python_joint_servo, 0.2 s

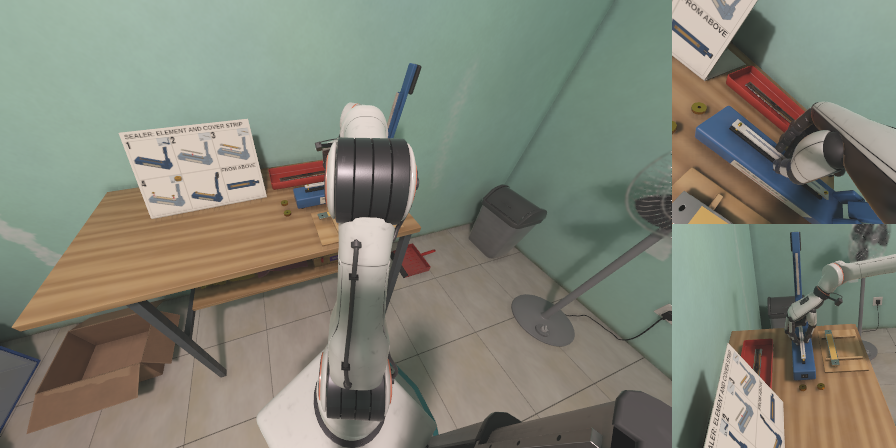R joints 45 15 90 8 49 -51, 567 -413 86, -1 -2 -100, 94 -34 0, 10, tips 21 54 177, 30 87 179, 6 84 178, -13 49 91, -27 50 83. Torso joints 344. Base. Camera 2 99 566, 54 -49 -69, -68 -73 0
arm.servo_j([0.793, 0.258, 1.574, 0.146, 0.861, -0.888])
arm.gripper.move(0.010)
arm.move_thumb(0.021, 0.054, 0.177)
arm.move_index(0.030, 0.087, 0.179)
arm.move_middle(0.006, 0.084, 0.178)
arm.move_ring(-0.013, 0.049, 0.091)
arm.move_little(-0.027, 0.050, 0.083)
torso.move(0.344)
base.move(0.000, 0.000, 0.000)

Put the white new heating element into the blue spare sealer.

arm.servo_j([0.793, 0.260, 1.583, 0.154, 0.847, -0.890])
arm.gripper.move(0.000)
arm.move_thumb(0.022, 0.074, 0.170)
arm.move_index(0.030, 0.079, 0.177)
arm.move_middle(0.006, 0.076, 0.175)
arm.move_ring(-0.013, 0.049, 0.090)
arm.move_little(-0.026, 0.051, 0.083)
